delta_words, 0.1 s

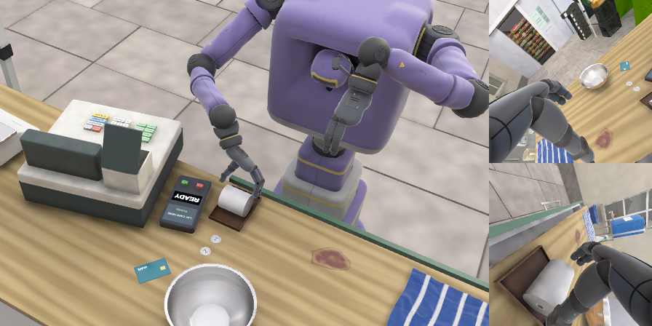R 44 1164 1075, -23 87 -44, 89 0 -47, 83, tips 17 -13 103, 26 97 103, 7 97 103. L 262 861 965, 0 100 0, 45 0 89, 83, tips 17 11 104, 26 -92 107, 7 -92 107. Camera 1380, 4 71 71, 100 -5 0

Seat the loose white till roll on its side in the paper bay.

R left 4 down 14 near 7 tipaway 0t500498500i500500501m500500501 L right 0
